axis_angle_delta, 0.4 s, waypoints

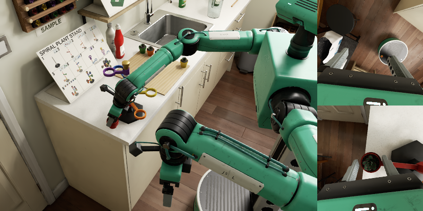R 758 124 77, 39 -2 -92, -6 -100 -1, 61. L 436 547 335, 0 0 -100, 0 -100 0, 110. Base. Camera 415 933 979, 11 -72 -69, -98 -18 3

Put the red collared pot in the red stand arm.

right position: -0.3 -0.2 4.0; rotation: -0.17 0.24 -0.95 0.3
left position: 0.0 0.0 0.0; rotation: 0.74 -0.68 0.02 0.1
base: 0.0 0.0 0.0
